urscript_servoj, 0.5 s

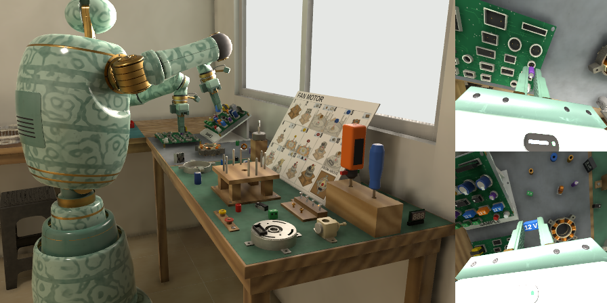R joints 120 24 -108 89 -122 97 64, 603 -138 180, 28 -16 -95, -50 -87 0, 27. L joints 75 7 -62 83 111 -139 -91, 528 17 71, 0 1 -100, -47 -88 -1, 12. Torso joints 239. Base. Camera -635 -1240 389, 74 63 -24, 65 -76 -1
servoj([2.0954, 0.4129, -1.8839, 1.5484, -2.1245, 1.6932, 1.1254]) # right
rq_move(193) # right
servoj([1.3074, 0.1190, -1.0800, 1.4410, 1.9377, -2.4289, -1.5876]) # left
rq_move(227) # left
set_torso([0.239])
set_base([0.000, 0.000, 0.0000])

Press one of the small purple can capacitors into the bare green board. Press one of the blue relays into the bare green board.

rq_move(253) # right
servoj([1.2862, 0.1101, -1.0747, 1.4305, 1.9012, -2.4150, -1.6699]) # left
rq_move(255) # left
set_base([0.000, 0.000, -0.0002])
